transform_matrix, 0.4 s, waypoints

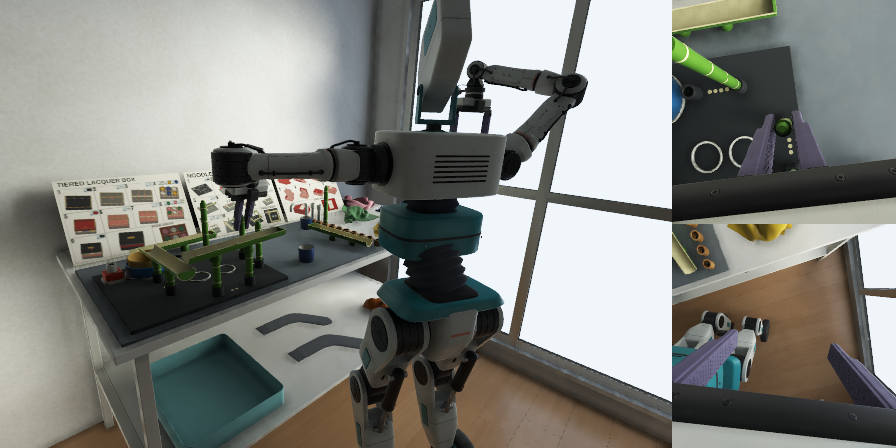R 300 -323 1225, 0 0 -100, 0 -100 0, 128. L 392 508 941, 31 15 -94, 42 -91 0, 24. Base. Camera -771 600 1285, 90 -34 -28, -34 -94 3
right matrix: 1.000 -0.002 0.001 0.300 -0.002 -1.000 0.000 -0.323 0.001 0.000 -1.000 1.225; gripper: 0.128
left matrix: 0.851 0.423 0.311 0.392 0.398 -0.906 0.146 0.508 0.343 0.000 -0.939 0.941; gripper: 0.024
base: 0.000 0.000 0.000

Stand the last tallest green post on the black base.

left gripper: 0.034
